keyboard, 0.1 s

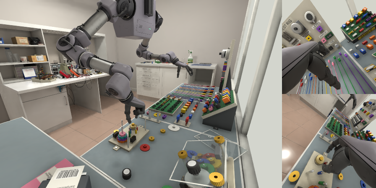R -40 319 571, -1 100 -1, 63 1 78, 26, tips 15 18 124, 23 75 126, 5 43 74, -11 40 66, -27 38 59. L 381 201 1116, 20 97 -13, -81 24 53, 96, tips 15 12 123, 26 -105 124, 5 -106 125, -16 -106 122, -40 -102 103. Base. Camera 391, 0 31 95, 100 1 0

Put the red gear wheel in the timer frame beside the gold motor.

R> d7 r7 s16 e3 x10 thumb 0 3 0 index 0 -3 0
